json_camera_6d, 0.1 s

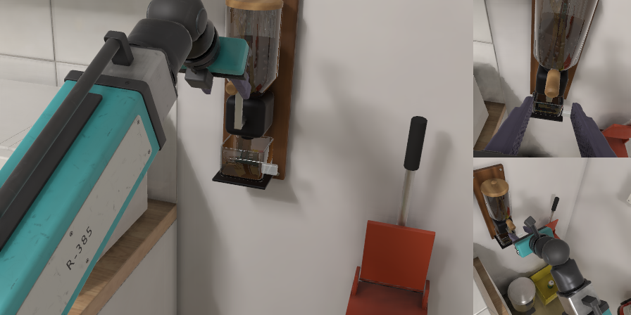R -17 -117 1037, 21 22 95, 96 15 -25, 56. Camera 1587, 4 -92 -40
{"arm": {"position": [-0.017, -0.117, 1.037], "rotation": [0.197, -0.963, 0.182, 0.957, 0.148, -0.250], "gripper": 0.056}}

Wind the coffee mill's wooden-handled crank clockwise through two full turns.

{"arm": {"position": [-0.014, -0.121, 1.055], "rotation": [0.196, -0.963, 0.183, 0.957, 0.148, -0.248], "gripper": 0.056}}
